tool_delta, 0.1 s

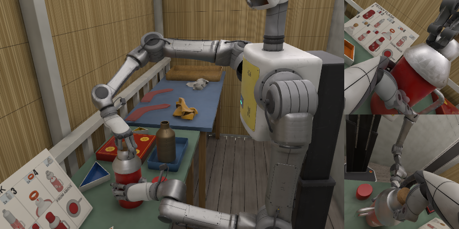R -199 542 922, 0 100 -2, 65 -2 -76, 57, tips 12 12 134, 27 85 135, 7 86 136, -11 47 60. L -203 682 920, -42 31 85, 90 -1 44, 102, tips 9 11 132, 25 -112 135, 7 -104 136, -10 -104 132. Base. Camera 773, -2 39 92, 100 4 0

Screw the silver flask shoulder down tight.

R500500502500500497501t500499500i500500500m500500500r500500500 L500500500500500500485t493468501i499521504m499513499r500506500 B500500500
